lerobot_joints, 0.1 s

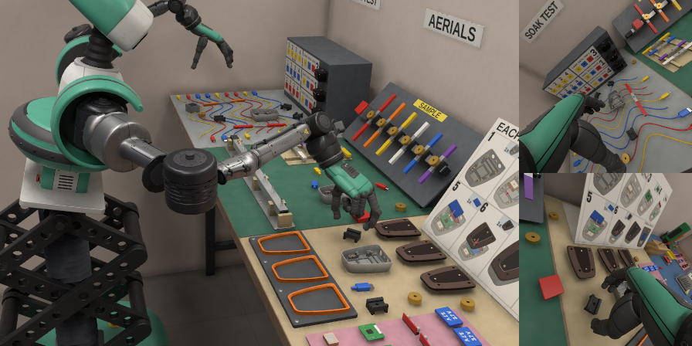R joints 94 66 -77 100 50 -87 79, 594 -389 52, 0 0 -100, 69 -73 0, 56, tips 15 11 124, 24 82 125, 6 83 125, -10 40 66, -21 39 60. L joints 107 99 -65 120 90 -79 22, 449 403 197, 0 0 -100, -100 0 0, 96, tips 15 12 123, 21 -106 124, 4 -106 125, -13 -107 122, -28 -104 102. Torso joints 155. Base. Camera 64 -1384 670, 27 86 -42, 96 -28 4
{"right_j1.pos": 94.0, "right_j2.pos": 66.4, "right_j3.pos": -77.2, "right_j4.pos": 100.0, "right_j5.pos": 50.4, "right_j6.pos": -87.4, "right_j7.pos": 79.1, "right_grip.pos": 58, "right_thumb_x.pos": 15.2, "right_thumb_y.pos": 11.4, "right_thumb_z.pos": 124.3, "right_index_x.pos": 23.6, "right_index_y.pos": 82.1, "right_index_z.pos": 125.3, "right_middle_x.pos": 6.0, "right_middle_y.pos": 82.6, "right_middle_z.pos": 124.9, "right_ring_x.pos": -10.0, "right_ring_y.pos": 40.0, "right_ring_z.pos": 66.3, "right_little_x.pos": -21.4, "right_little_y.pos": 39.0, "right_little_z.pos": 59.8, "left_j1.pos": 106.6, "left_j2.pos": 98.7, "left_j3.pos": -65.2, "left_j4.pos": 120.1, "left_j5.pos": 89.6, "left_j6.pos": -79.3, "left_j7.pos": 22.5, "left_grip.pos": 100, "left_thumb_x.pos": 15.1, "left_thumb_y.pos": 12.0, "left_thumb_z.pos": 123.1, "left_index_x.pos": 21.1, "left_index_y.pos": -105.7, "left_index_z.pos": 124.2, "left_middle_x.pos": 4.0, "left_middle_y.pos": -106.2, "left_middle_z.pos": 125.3, "left_ring_x.pos": -12.5, "left_ring_y.pos": -106.9, "left_ring_z.pos": 121.5, "left_little_x.pos": -28.1, "left_little_y.pos": -104.4, "left_little_z.pos": 102.2, "t1.pos": 155.1, "forward.pos": 0.0, "left.pos": 0.0, "turn_left.pos": 0.0}

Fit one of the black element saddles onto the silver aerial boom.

{"right_j1.pos": 93.9, "right_j2.pos": 66.3, "right_j3.pos": -77.3, "right_j4.pos": 99.9, "right_j5.pos": 50.2, "right_j6.pos": -87.3, "right_j7.pos": 79.2, "right_grip.pos": 58, "right_thumb_x.pos": 15.4, "right_thumb_y.pos": 11.3, "right_thumb_z.pos": 124.3, "right_index_x.pos": 23.6, "right_index_y.pos": 82.3, "right_index_z.pos": 125.3, "right_middle_x.pos": 6.0, "right_middle_y.pos": 82.7, "right_middle_z.pos": 124.9, "right_ring_x.pos": -10.0, "right_ring_y.pos": 40.8, "right_ring_z.pos": 65.9, "right_little_x.pos": -20.8, "right_little_y.pos": 39.0, "right_little_z.pos": 59.7, "left_j1.pos": 110.5, "left_j2.pos": 106.5, "left_j3.pos": -71.5, "left_j4.pos": 119.0, "left_j5.pos": 92.0, "left_j6.pos": -76.5, "left_j7.pos": 13.7, "left_grip.pos": 100, "left_thumb_x.pos": 15.1, "left_thumb_y.pos": 12.0, "left_thumb_z.pos": 123.1, "left_index_x.pos": 21.1, "left_index_y.pos": -105.7, "left_index_z.pos": 124.2, "left_middle_x.pos": 4.0, "left_middle_y.pos": -106.2, "left_middle_z.pos": 125.3, "left_ring_x.pos": -12.5, "left_ring_y.pos": -106.9, "left_ring_z.pos": 121.5, "left_little_x.pos": -28.1, "left_little_y.pos": -104.4, "left_little_z.pos": 102.2, "t1.pos": 156.0, "forward.pos": 0.0, "left.pos": -0.1, "turn_left.pos": 0.0}
